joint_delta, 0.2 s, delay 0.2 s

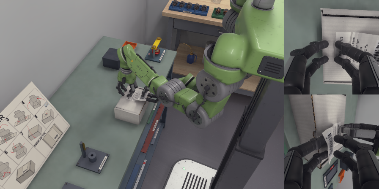R joints -47 -56 55 96 -22 -65 70, 422 -30 964, 81 9 -58, 57 6 82, 13, tips 18 -17 146, 18 12 146, -18 11 146, -18 -13 146. L joints -26 7 59 34 43 -124 75, 529 -18 945, 1 0 -100, -99 -10 -1, 11, tips 19 13 146, 18 -14 146, -18 -14 147, -18 13 146. Torso joints 794. Base. Camera 56 866 1921, 28 -65 -70, -91 -42 2

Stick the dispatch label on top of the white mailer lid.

R499500500500500499501494t500503499i500496499m500497499r500504499 L516470532513530489494506t500501500i500495501m500495503r500499500 B500500500
